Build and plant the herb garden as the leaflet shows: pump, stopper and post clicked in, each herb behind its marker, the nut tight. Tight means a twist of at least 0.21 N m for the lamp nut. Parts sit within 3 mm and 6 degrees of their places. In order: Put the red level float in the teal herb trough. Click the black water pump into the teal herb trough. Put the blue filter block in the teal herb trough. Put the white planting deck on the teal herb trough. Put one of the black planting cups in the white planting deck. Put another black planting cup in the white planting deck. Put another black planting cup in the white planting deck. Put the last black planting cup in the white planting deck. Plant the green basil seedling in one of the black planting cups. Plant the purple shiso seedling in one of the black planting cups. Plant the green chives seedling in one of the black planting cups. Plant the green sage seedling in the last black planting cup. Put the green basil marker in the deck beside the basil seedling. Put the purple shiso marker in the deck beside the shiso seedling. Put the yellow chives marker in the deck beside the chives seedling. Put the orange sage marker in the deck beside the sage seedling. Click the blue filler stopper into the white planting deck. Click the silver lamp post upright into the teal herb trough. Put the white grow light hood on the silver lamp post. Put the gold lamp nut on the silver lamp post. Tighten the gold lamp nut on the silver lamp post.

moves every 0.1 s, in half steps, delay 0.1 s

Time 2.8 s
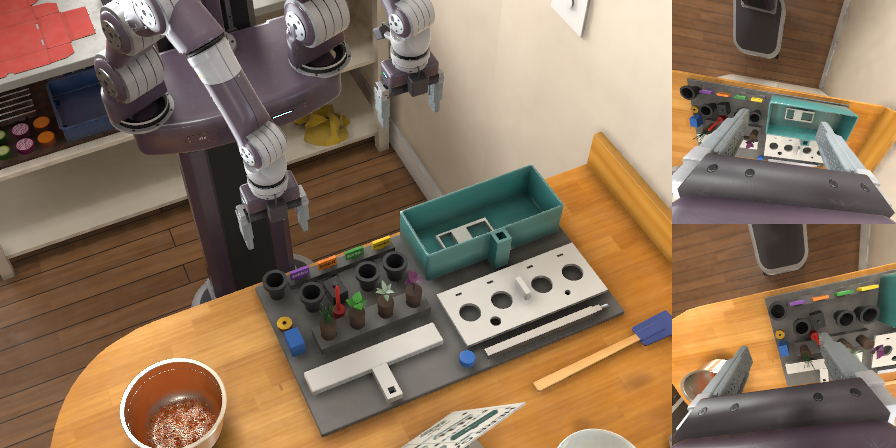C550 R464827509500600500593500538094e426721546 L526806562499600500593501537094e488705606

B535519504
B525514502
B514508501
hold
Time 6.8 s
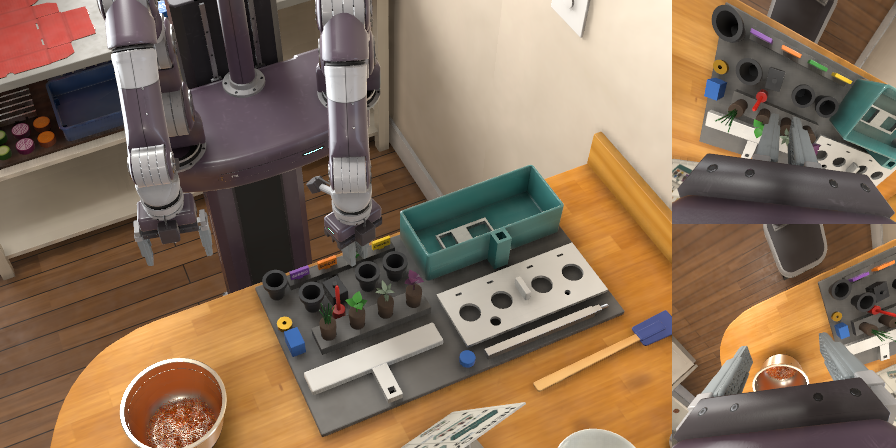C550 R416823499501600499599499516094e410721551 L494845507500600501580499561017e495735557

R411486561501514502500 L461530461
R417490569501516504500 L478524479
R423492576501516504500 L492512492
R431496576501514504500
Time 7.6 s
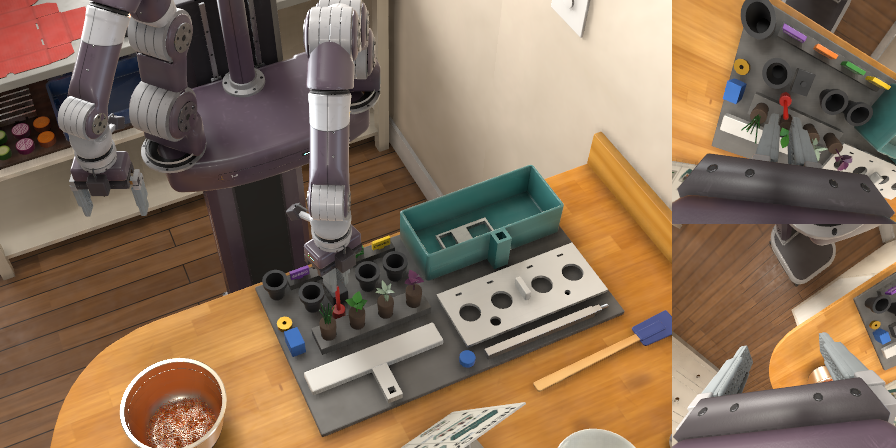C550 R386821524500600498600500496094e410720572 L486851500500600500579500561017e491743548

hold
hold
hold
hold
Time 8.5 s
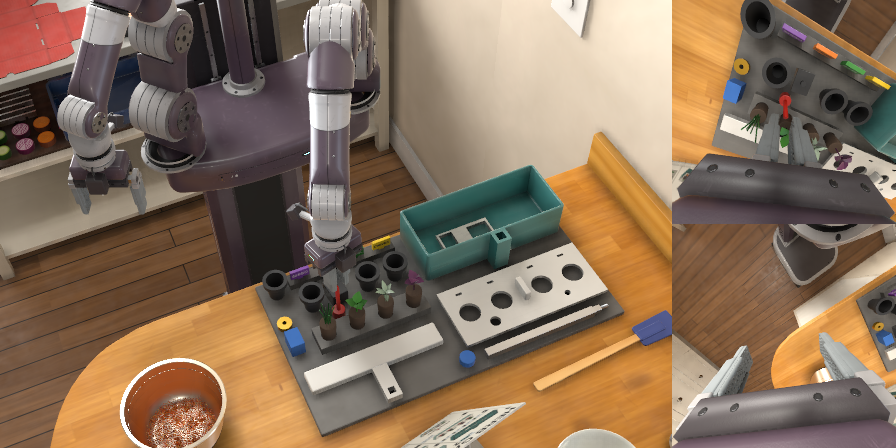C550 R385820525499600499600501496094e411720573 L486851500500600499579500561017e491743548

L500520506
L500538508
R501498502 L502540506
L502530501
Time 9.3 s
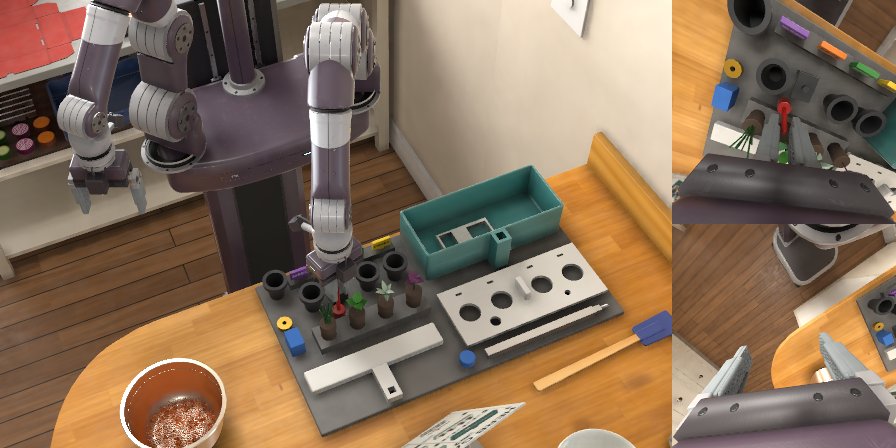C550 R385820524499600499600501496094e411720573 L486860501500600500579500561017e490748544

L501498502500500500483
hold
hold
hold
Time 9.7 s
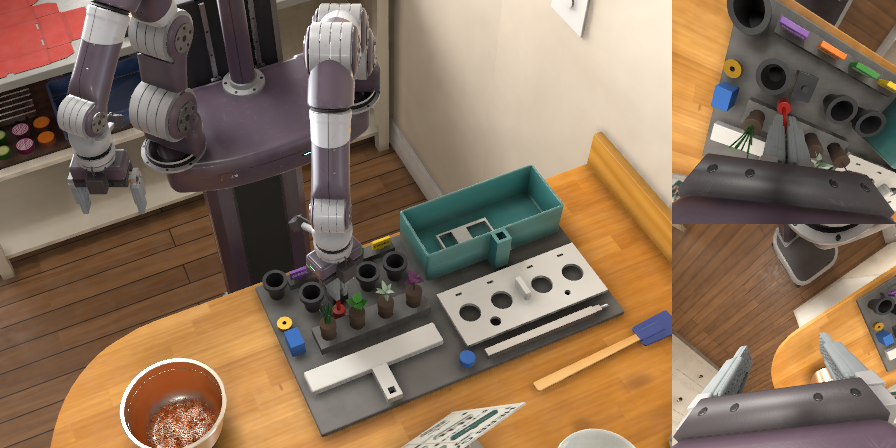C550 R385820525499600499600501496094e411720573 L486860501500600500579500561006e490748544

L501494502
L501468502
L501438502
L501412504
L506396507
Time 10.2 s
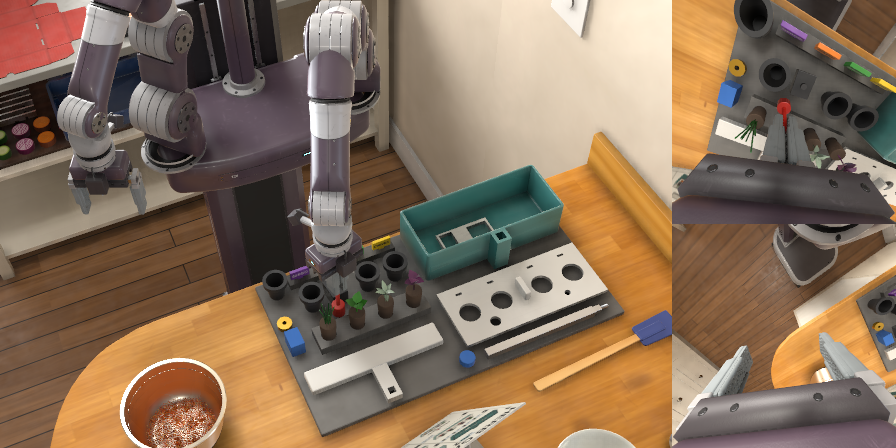C550 R385820524499600499600501496094e411720573 L486853500500600499579500561006e491744548

L517396516
L532410527
L550442541
L568476554
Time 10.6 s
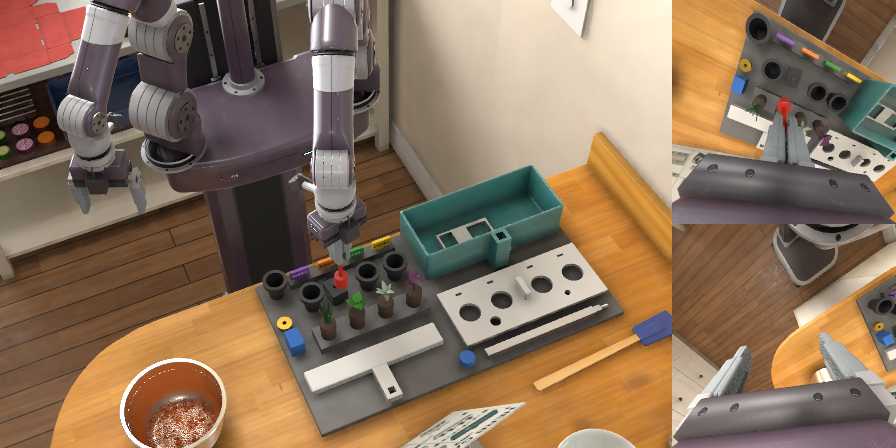C550 R385820525499600499600501496094e411720573 L489833503500600499579501561006e493733560

L581502564
L588514566
L592516567
L595516564
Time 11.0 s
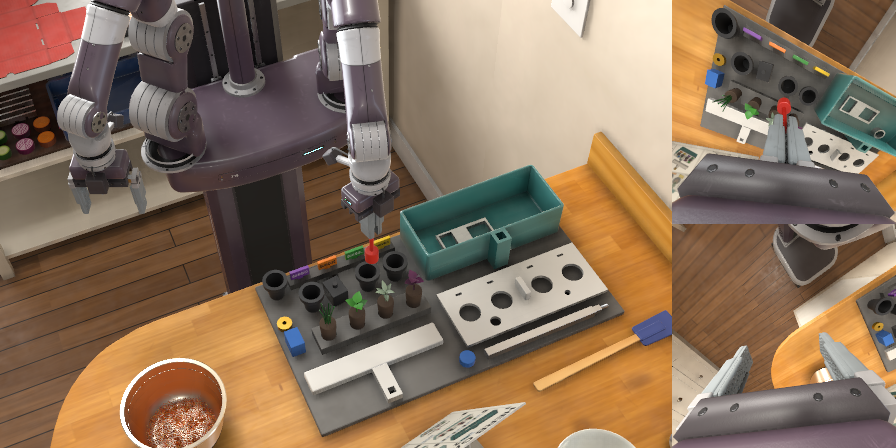C550 R385820525499600499600501496094e411720573 L506831515499600499579501561006e500728569

L597518561
L598518559
L600518556
L601516552
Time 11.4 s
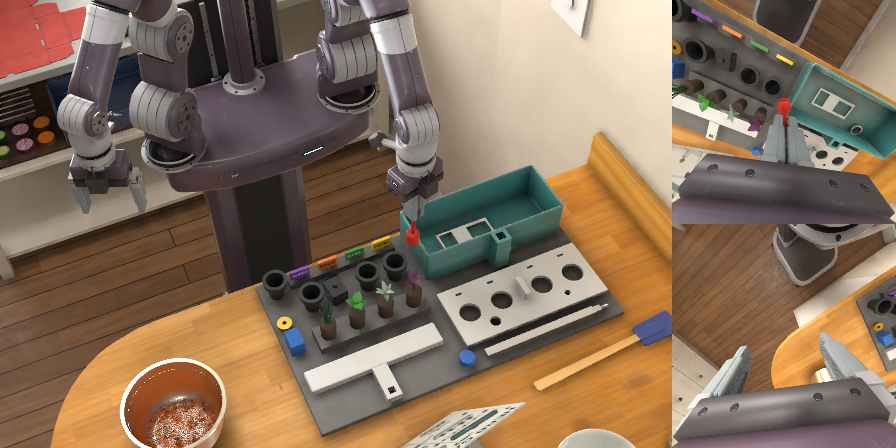C550 R386820525499600499600501496094e411720573 L526835528499600499579501561006e508728573

L602516548
L603518545
L604518543
L606518540
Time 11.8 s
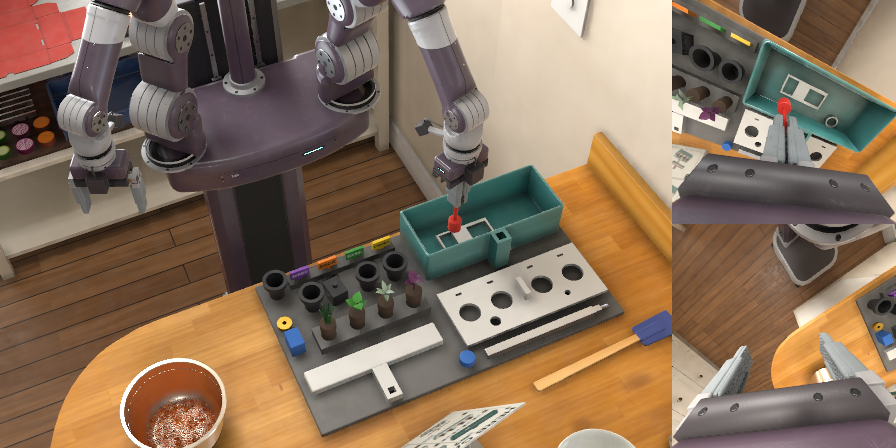C550 R386820525499600499600501496094e411720573 L548838538499600499579501561006e519730575

L607518538
L606520534
L596528528
L580536522
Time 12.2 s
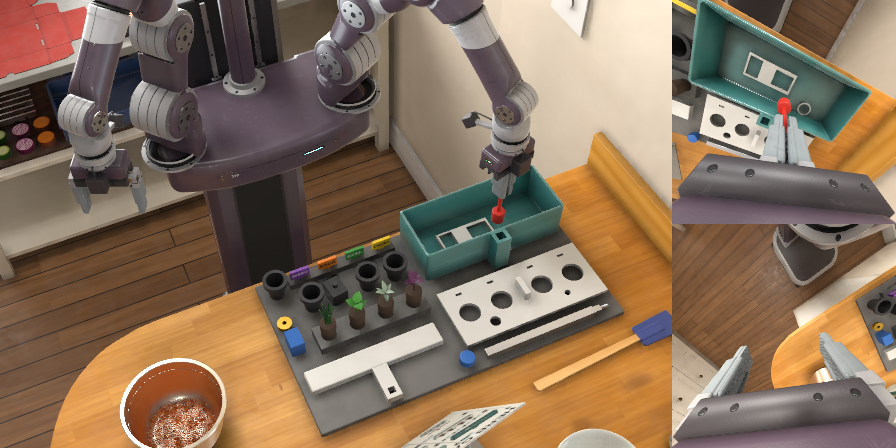C550 R386820525499600499600501496094e411720573 L571842545499600499579501561006e532736576

L549544514
L520544507
L503528503
L499508502
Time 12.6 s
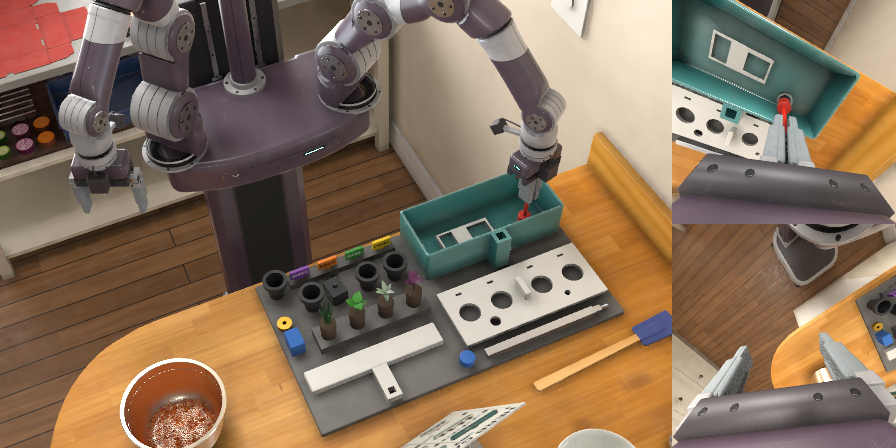C550 R386820525499600499600501496094e411720573 L582851548500600500579501561006e542743575

hold
hold
hold
hold
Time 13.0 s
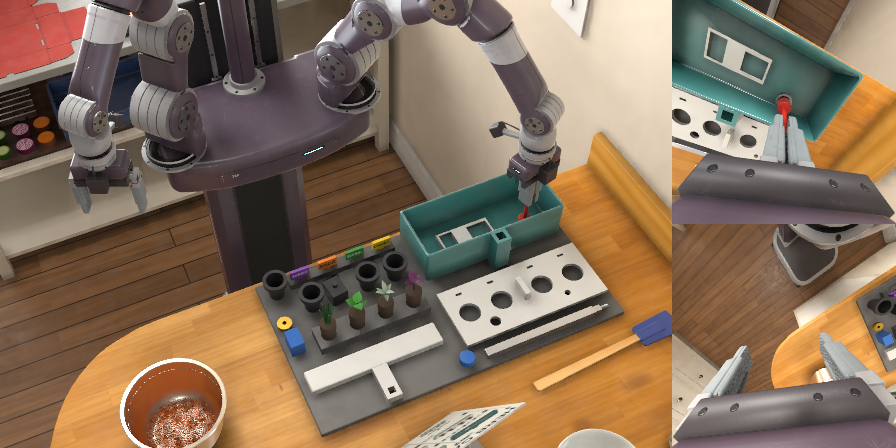C550 R386820525499600499600501496094e411720573 L582853548500600499579500561006e542744574

L498498499
hold
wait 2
L498502501
L498506501501498502500
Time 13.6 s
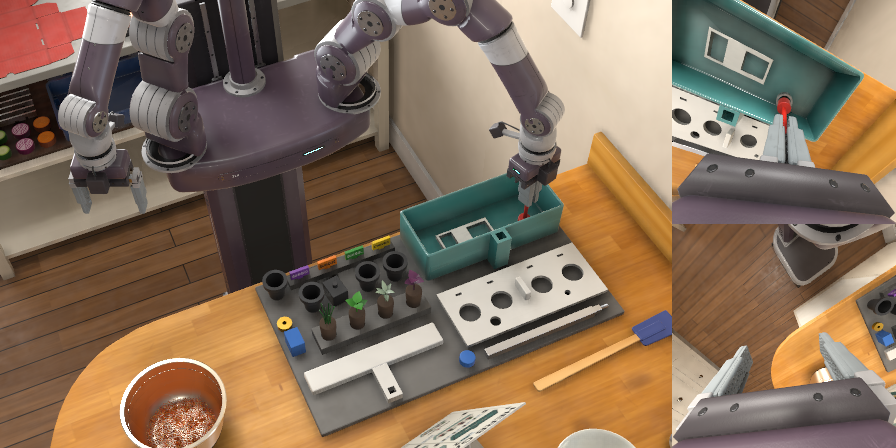C550 R386820525499600499600501496094e411720573 L582853548500600499579500561006e542744574

L498508501
L498508501500500500500
L498508501
L498508501
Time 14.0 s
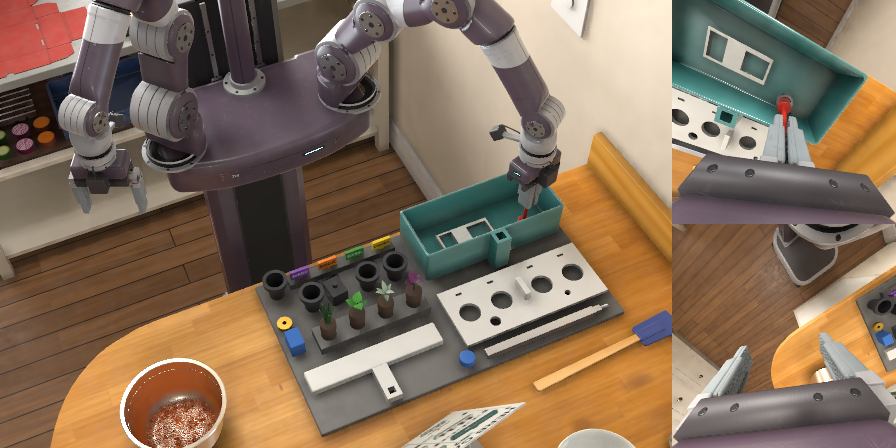C550 R386820525499600499600501496094e411720573 L582855548499600500579501562006e543745574

L498512501
L498512501
L498508501
L498508501
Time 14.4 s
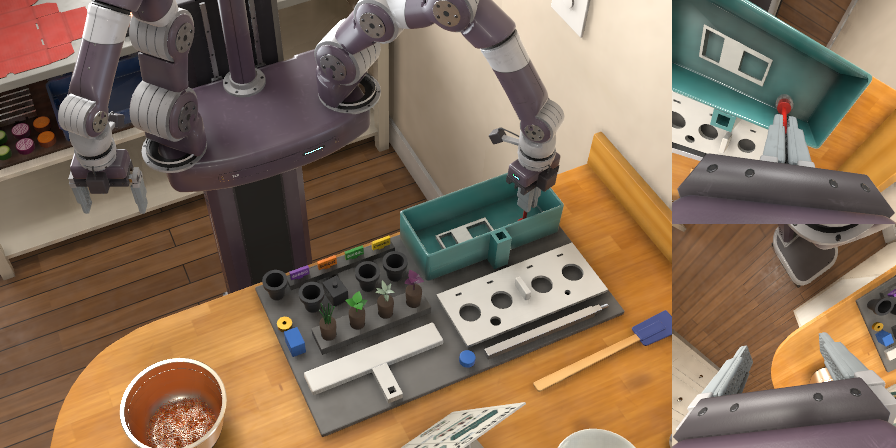C550 R386820525499600499600501496094e411720573 L582857548500600500579500562006e544746573

L498508501
L498508501
L498498501
hold
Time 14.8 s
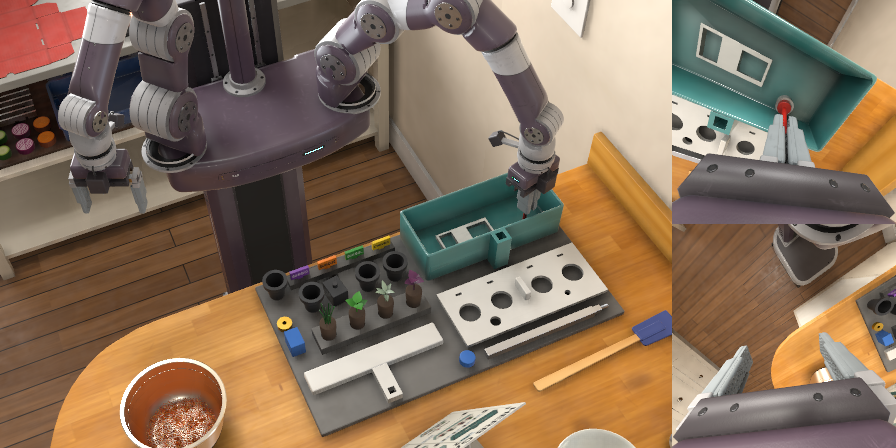C550 R386820525499600499600501496094e411720573 L582858548500600500579500562006e545747573

hold
hold
hold
hold
L498498501500500500513
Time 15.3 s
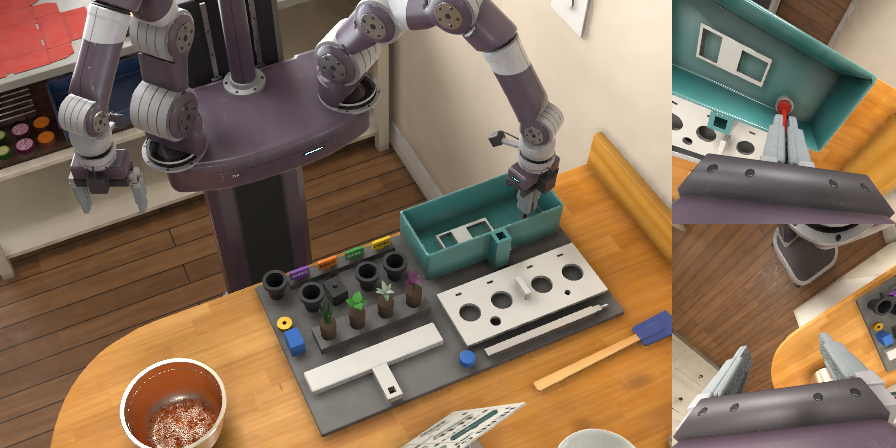C550 R386820525499600499600501496094e411720573 L582858548500600500579500562006e545747573

hold
hold
hold
L498496501
L494476500
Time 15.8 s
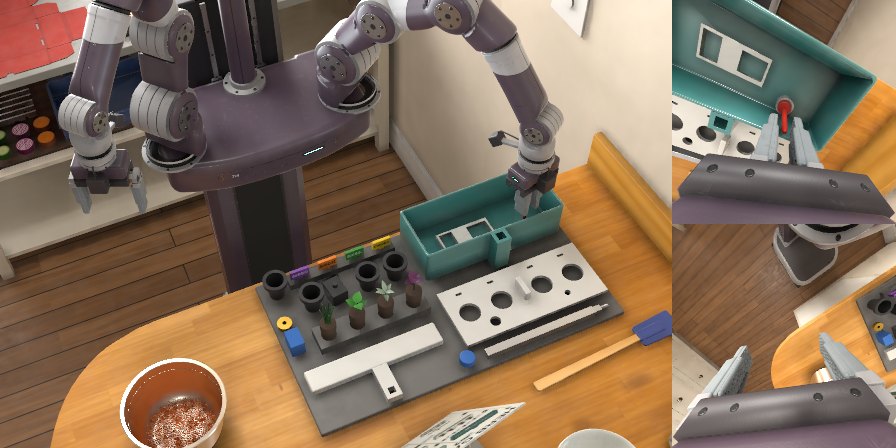C550 R386820525499600499600501496094e411720573 L582858548499600500579500562019e545747573

L487448499500500500536
L477442498500502500500
L466454497500504500500
L462474496500514500500
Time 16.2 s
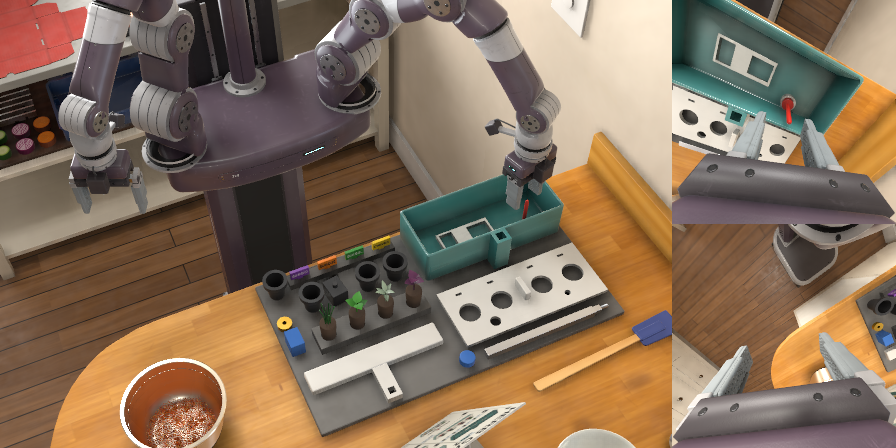C550 R386820525499600499600501496094e411720573 L579849547500600500579500561055e540742574

L462488496500526500500
L453498494501532502500
L437504490501536502500
L425510489500536500500
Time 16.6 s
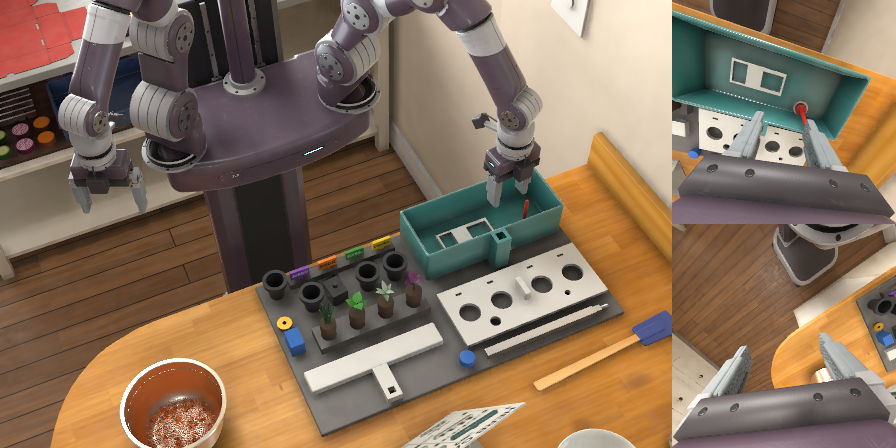C550 R386820525499600499600501496094e411720573 L569847546500600500589500545055e534738575

L420510488500536500500
L422510485501536502500
L421512484501538502500
L423512481499538502500
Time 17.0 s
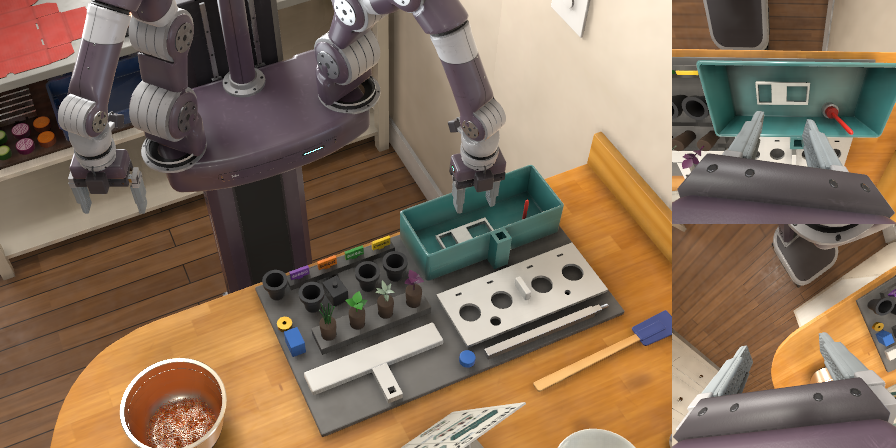C550 R386820525499600499600501496094e411720573 L553850543500600500598500519055e526735573

L425510481499536502500
L426510478498536501500
L425512476500536500500
L425512476501536502500
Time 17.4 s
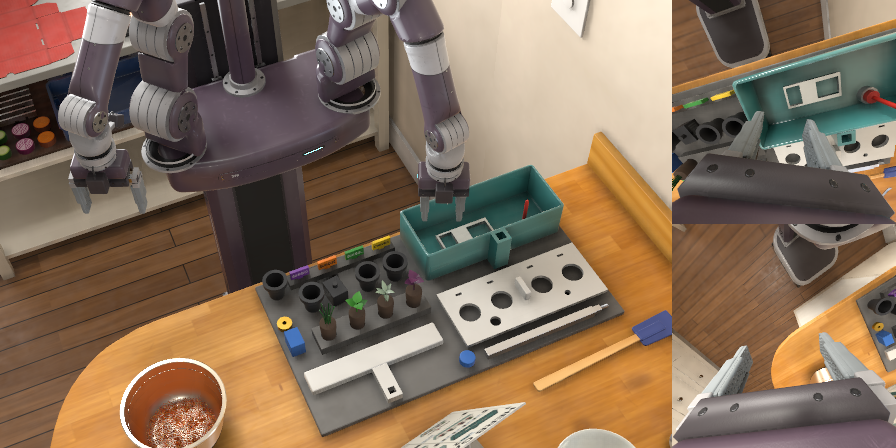C550 R386820525499600499600501496094e411720573 L537852539501600500600499491055e518734569

L427510474499536502500
L428510471499538502500
L428512471499538502500
L428512469499536502500
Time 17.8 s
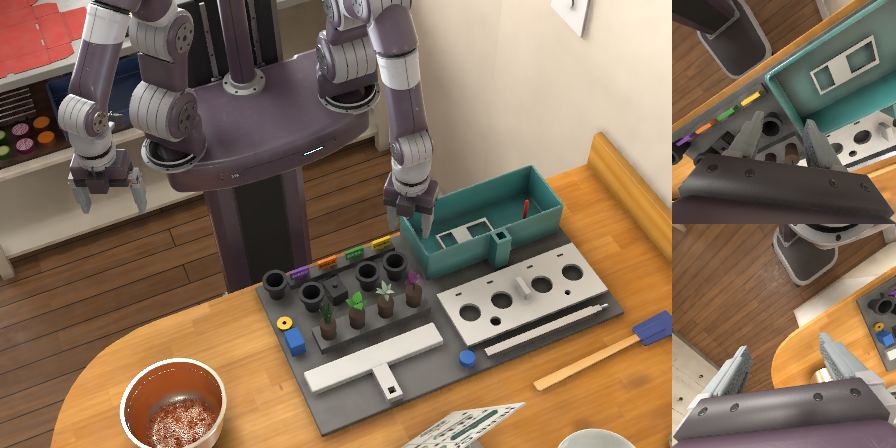C550 R386820525499600499600501496094e411720573 L521855533500600500593500464055e511735564

L429512465498536501500
L430510463498536501500
L432510462499536502500
L432512462499536502500
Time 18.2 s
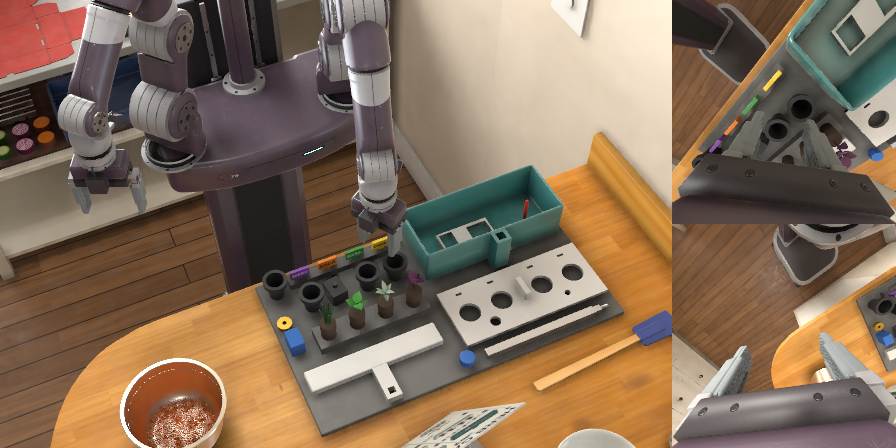C550 R385820525499600499600501496094e411720573 L506857526501600500580499441055e502738559

L434512462499536502500
L440510462499538502500
L448508468501536502500
L460508475498528501500
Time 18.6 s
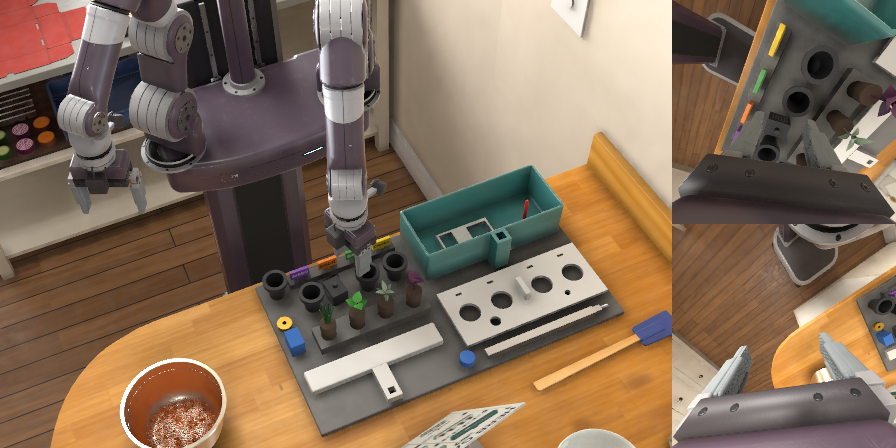C550 R385820525499600499600501496094e411720573 L492860518500600500561500421055e494741553

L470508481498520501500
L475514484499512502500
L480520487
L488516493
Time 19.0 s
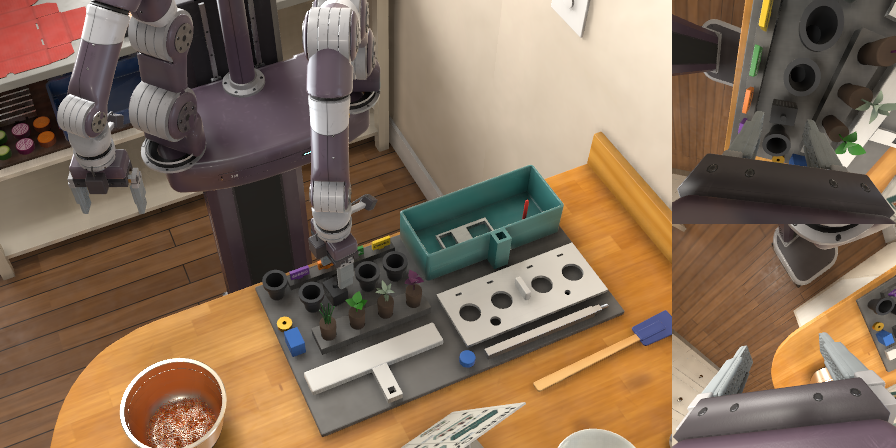C550 R385820525499600499600501496094e411720573 L485863514500600500550500413055e490744550

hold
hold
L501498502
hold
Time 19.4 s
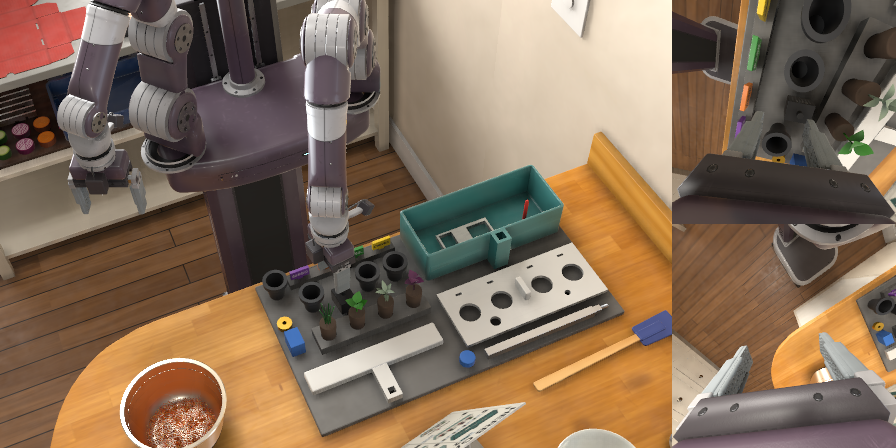C550 R385820525499600499600501496094e411720573 L484864513499600500550500414055e489746548

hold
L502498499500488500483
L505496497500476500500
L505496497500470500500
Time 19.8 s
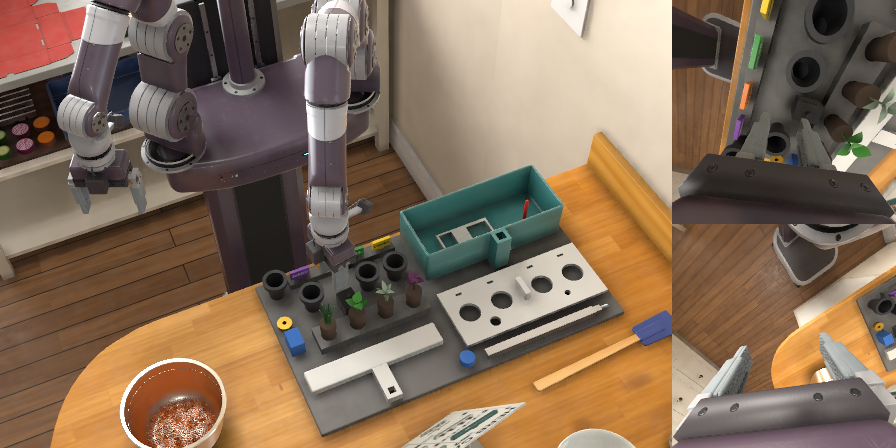C550 R385820525499600499600501496094e411720573 L484864513499600500555500417038e489746548

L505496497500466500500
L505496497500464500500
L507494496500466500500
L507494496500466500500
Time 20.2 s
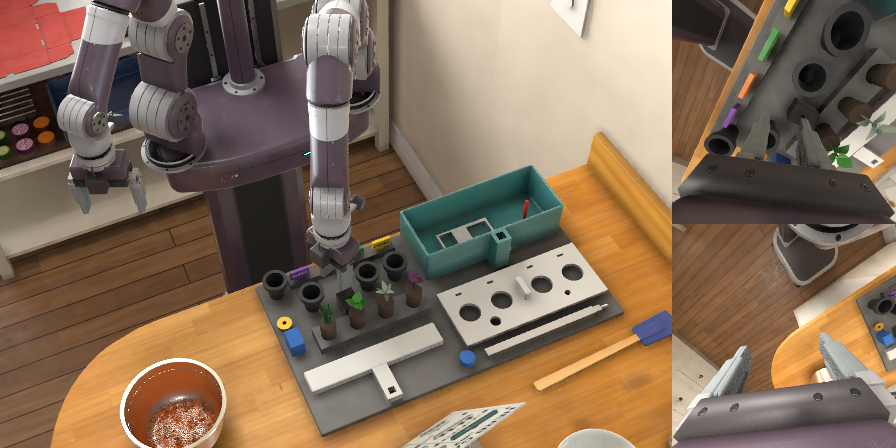C550 R385820525499600499600501496094e411720573 L485864512500600500575500433038e490746548

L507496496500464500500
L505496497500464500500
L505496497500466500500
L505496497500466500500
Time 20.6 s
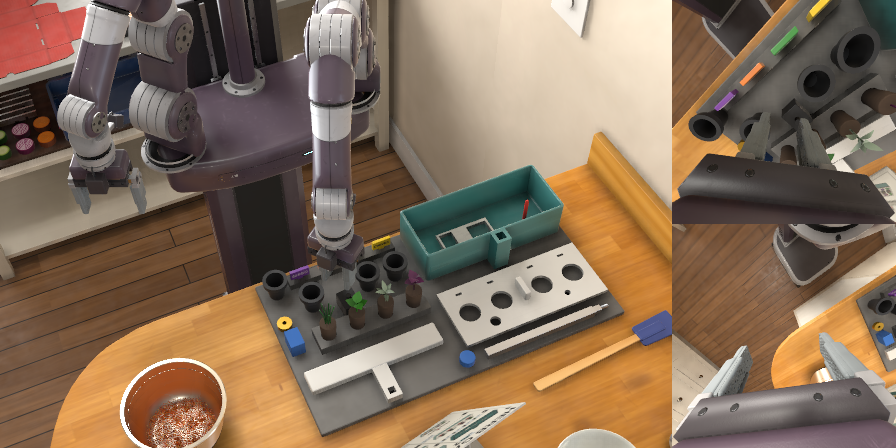C550 R385820525499600499600501496094e411720573 L487863510500600500589500455038e490746548

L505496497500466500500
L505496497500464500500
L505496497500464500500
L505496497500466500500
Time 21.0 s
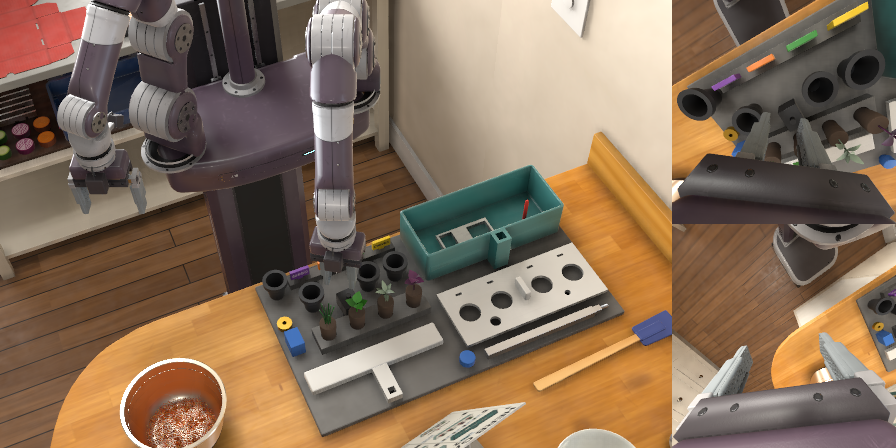C550 R385820525499600499600501496094e411720573 L488862509500600500598500481038e491746548

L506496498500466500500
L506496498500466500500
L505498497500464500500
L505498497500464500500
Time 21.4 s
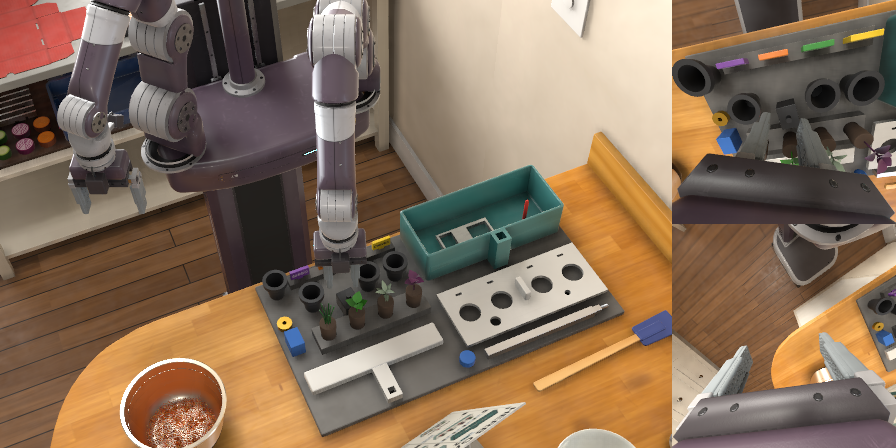C550 R385820525499600499600501496094e411720573 L489862508500600500600500506038e492746547

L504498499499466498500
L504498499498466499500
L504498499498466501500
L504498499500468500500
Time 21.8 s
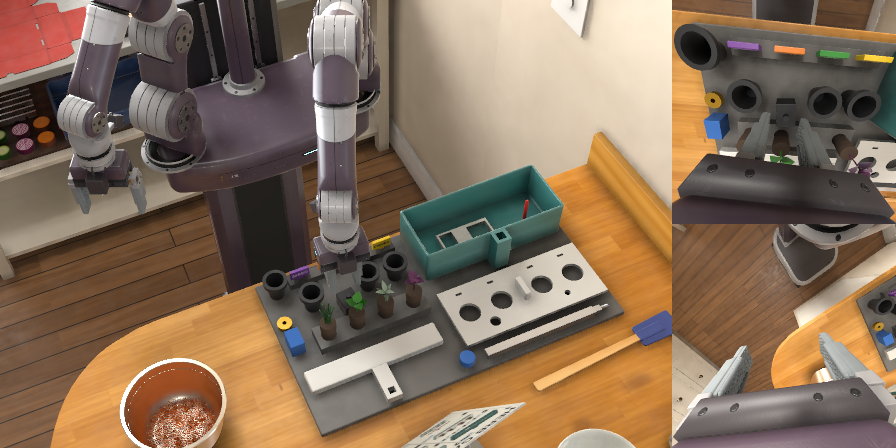C550 R385820525499600499600501496094e411720573 L489862507500600499595500533038e492746547

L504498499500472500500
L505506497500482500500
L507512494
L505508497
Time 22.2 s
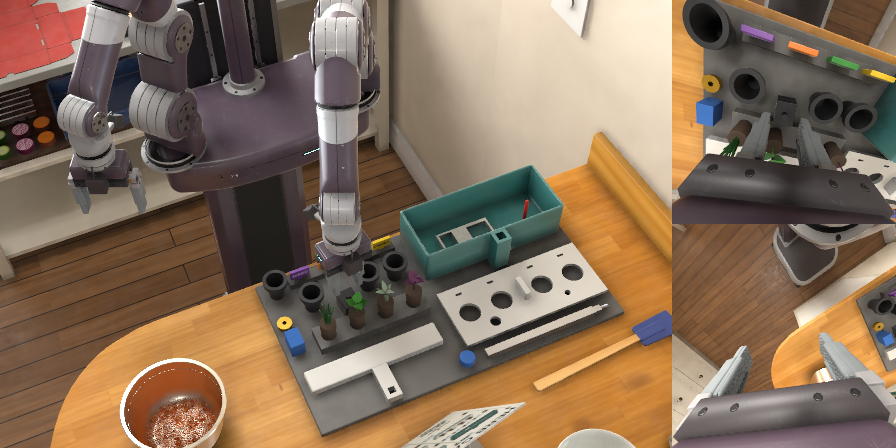C550 R385820525499600499600501496094e411720573 L490863507500600500587500548038e492747547

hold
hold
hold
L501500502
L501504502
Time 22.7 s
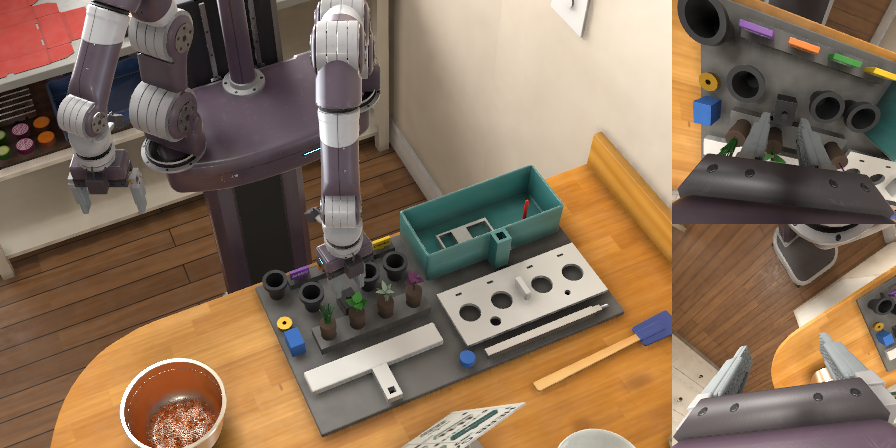C550 R385820525499600499600501496094e411720573 L491863506500600500588500548038e493748546

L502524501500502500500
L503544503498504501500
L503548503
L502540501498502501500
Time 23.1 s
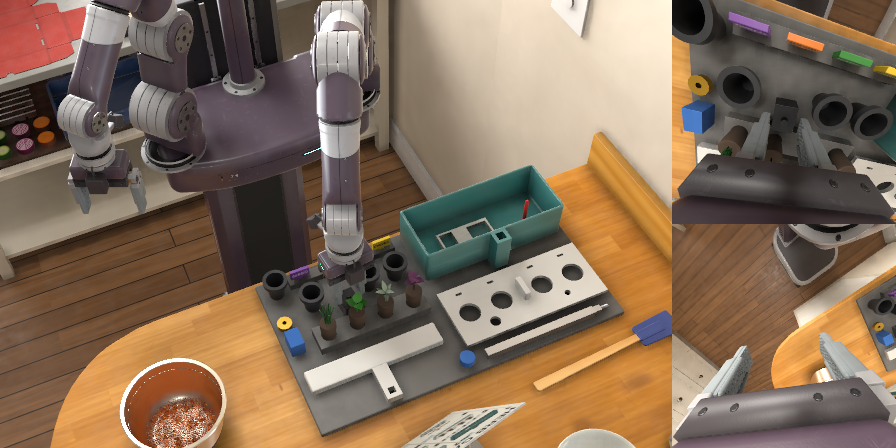C550 R385820525499600499600501496094e411720573 L491870506500600500588500547038e493752543

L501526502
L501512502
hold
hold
